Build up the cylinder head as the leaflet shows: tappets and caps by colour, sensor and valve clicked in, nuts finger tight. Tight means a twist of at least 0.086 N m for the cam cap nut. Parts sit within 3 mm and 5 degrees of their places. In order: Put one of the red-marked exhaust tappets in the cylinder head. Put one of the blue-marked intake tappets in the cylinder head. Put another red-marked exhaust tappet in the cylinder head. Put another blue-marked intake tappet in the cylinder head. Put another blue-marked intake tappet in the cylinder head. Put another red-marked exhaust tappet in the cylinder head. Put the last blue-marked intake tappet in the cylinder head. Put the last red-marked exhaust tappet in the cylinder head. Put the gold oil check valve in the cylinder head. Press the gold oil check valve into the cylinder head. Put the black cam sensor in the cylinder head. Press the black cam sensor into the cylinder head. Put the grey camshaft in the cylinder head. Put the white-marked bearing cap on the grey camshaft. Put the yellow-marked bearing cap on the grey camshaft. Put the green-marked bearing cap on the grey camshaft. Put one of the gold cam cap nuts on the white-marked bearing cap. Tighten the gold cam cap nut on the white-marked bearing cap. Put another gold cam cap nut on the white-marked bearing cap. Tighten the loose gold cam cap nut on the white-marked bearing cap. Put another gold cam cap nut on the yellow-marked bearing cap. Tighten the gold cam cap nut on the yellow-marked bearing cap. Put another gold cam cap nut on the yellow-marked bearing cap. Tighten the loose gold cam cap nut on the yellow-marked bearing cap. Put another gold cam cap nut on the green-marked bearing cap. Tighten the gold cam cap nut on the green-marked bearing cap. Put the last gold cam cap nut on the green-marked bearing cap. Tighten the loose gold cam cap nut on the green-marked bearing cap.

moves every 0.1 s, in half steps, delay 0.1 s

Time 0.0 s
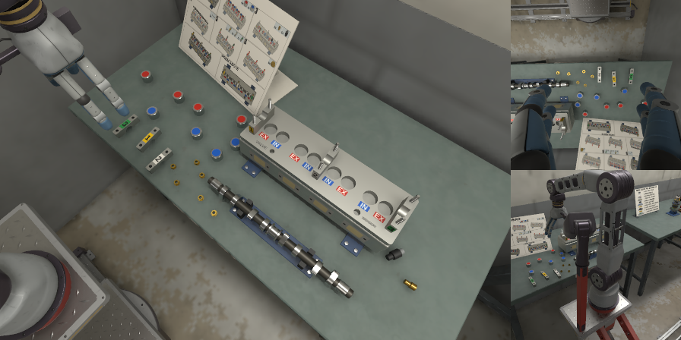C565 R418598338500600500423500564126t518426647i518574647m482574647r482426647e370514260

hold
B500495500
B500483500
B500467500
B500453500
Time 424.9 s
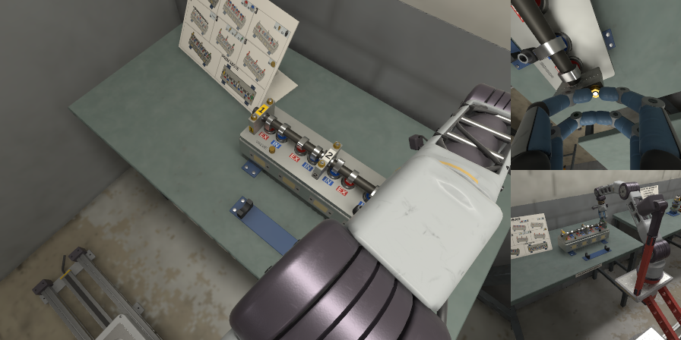C565 R579642301508598482592500538007t517488631i518512631m482505629r482495629e507555251

R483504499500612500500
R483504504500614500500
R485502506500614503500
R487502510500612503500
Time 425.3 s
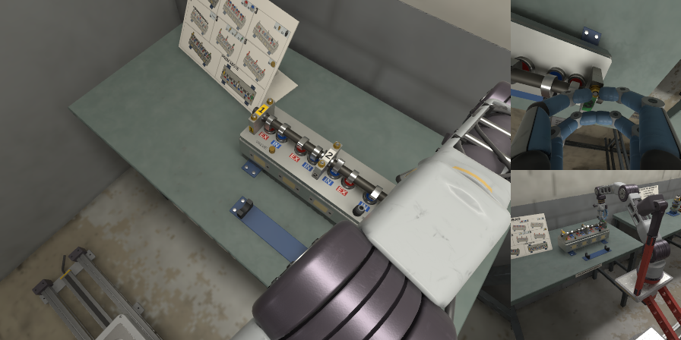C565 R576642301493598482591499459007t517488631i518512631m482505629r482495629e511559252

R488504511500612500500
R491504514500614500500
R494502516502614501500
R497502516502612501500
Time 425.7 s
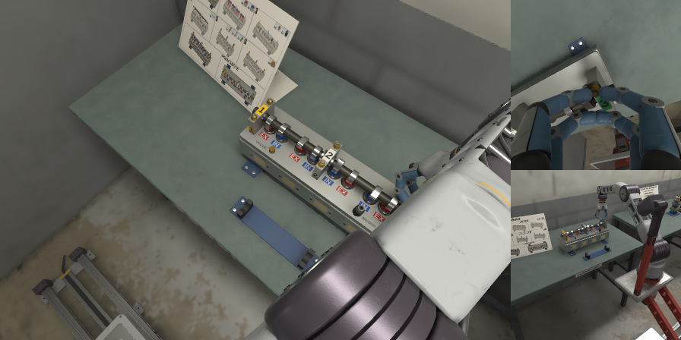C565 R573642303482598494532500405007t517488631i518512631m482505629r482495629e513559250

R502502517502612501500
R504502517502614501500
R507502514502608501500t501519486i499471476m500476480r500525480
R505502509502572501500t501508496i500487493m500489494r500511494
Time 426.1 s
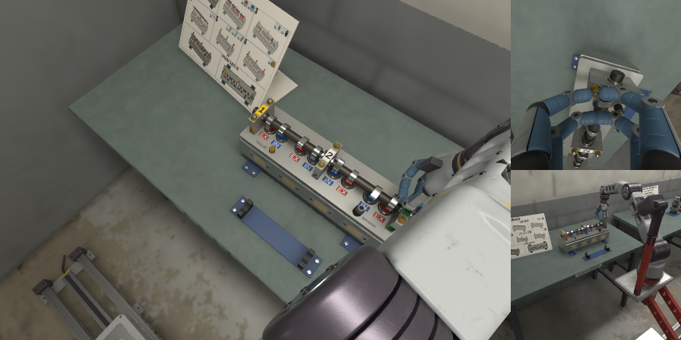C565 R573642307483598509452500412007t517488631i518512631m482505629r482495629e512555247

Rt500499500i500499500m500499500r500501500
R500504503500506500500i500501500m500501500r500499500
Rt500499500
Rt500499500i500501500m500500499r500500499
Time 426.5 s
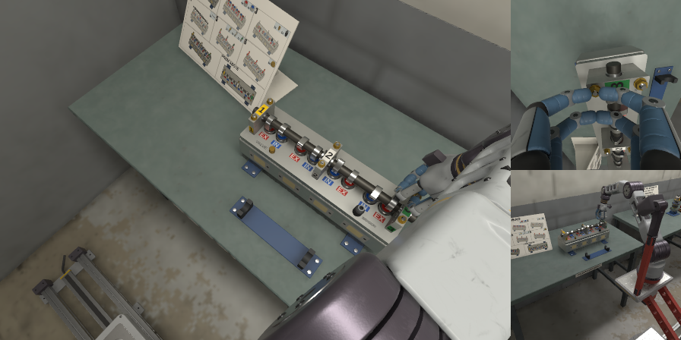C565 R574642309487598515427500432009t517487631i518512631m482506630r482493630e511553245

Rt500497500i500503500m500501499r500498499
Rt500492500i500507500m500507500r500493500
Rt501491500i500509500m500512501r500489501
Rt501495500i500505500
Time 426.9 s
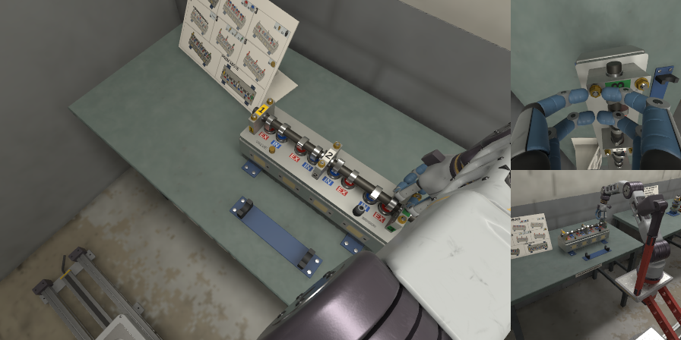C565 R574642309487598515427500432019t517481631i518517631m482510629r482489630e511553245

Rt501500500r500494501
Rt500503500i500499500r500497500
Rt500502500
Rm500501500
hold
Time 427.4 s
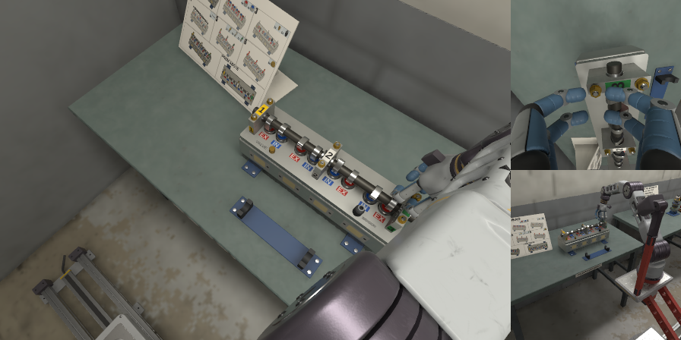C565 R574642309487598515427500432023t518480631i518520631m482519631r482481631e511553245

hold
R495498493500450500500
R490494487500402500500
R493496484500382500500
R496494483500380500500
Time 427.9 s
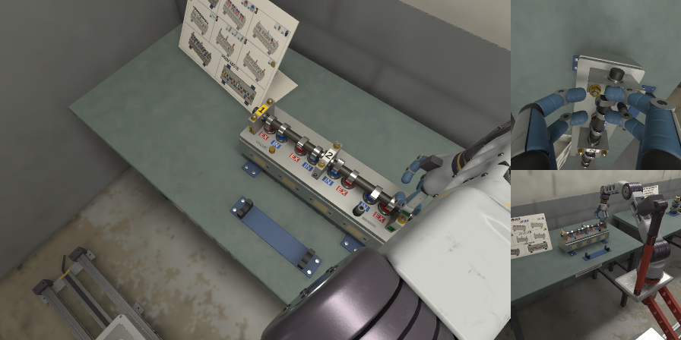C565 R573642307482598508464500407023t518480631i518519631m482520631r482481630e512555246

R501496483500378500500
R504494483500380500500
R508496484498380499500
R509500486498380499500
